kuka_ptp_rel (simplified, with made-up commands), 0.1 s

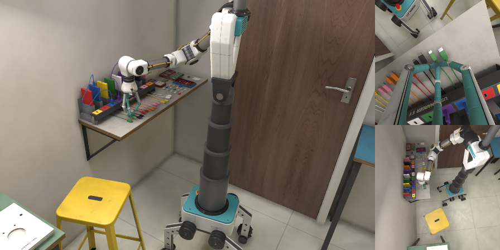R joints 42 21 -69 95 46 -93 47, 517 -36 848, 0 0 -100, 96 29 0, 0, tips 0 -4 200, 8 4 201, -5 4 201. Torso joints 521. Base. Camera -278 1327 1737, 27 -81 -52, -94 -34 4

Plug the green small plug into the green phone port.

PTP_REL {A1 -0.02, A2 0.69, A3 0.07, A4 0.60, A5 0.27, A6 0.03, A7 -0.81}
